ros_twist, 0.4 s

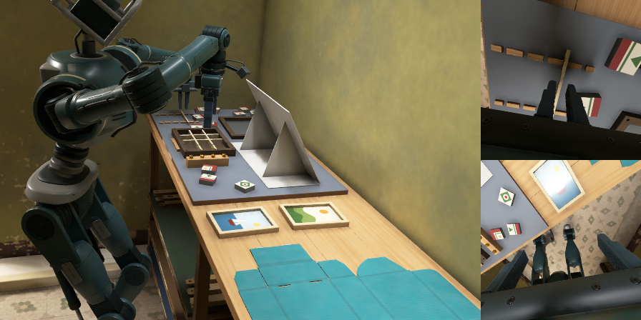R 398 -124 1175, 0 0 -100, 0 -100 0, 110. L 199 749 931, 1 0 -100, 94 35 1, 17. Base. Camera 508 -1411 1590, -1 92 -38, 100 5 8

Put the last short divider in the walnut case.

right_twist: {linear: {x: 0.000, y: 0.000, z: 0.000}, angular: {x: 0.00, y: 0.00, z: 0.00}}
right_gripper: {position: 0.110}
left_twist: {linear: {x: 0.023, y: -0.057, z: -0.025}, angular: {x: 0.00, y: 0.00, z: 0.00}}
left_gripper: {position: 0.017}
cmd_vel: {linear: {x: 0.000, y: 0.000}, angular: {z: 0.000}}
